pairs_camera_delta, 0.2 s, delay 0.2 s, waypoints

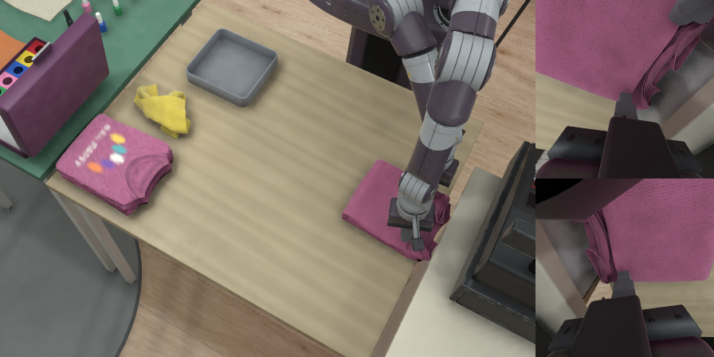R 388 22 1405, 10 52 85, -86 -39 33, 0. L 321 129 1349, 9 52 85, 97 13 -19, 0. Base. Camera 1300, 0 -48 -88

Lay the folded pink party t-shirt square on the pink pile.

R: position x=-16 y=-19 z=-19 rotation rx=-0.5 ry=+0.4 rz=-0.2 grip=+14 | L: position x=-17 y=-18 z=-19 rotation rx=+0.0 ry=+0.7 rz=-0.3 grip=+14 | base forward=+0 left=+0 turn_left=+0.0
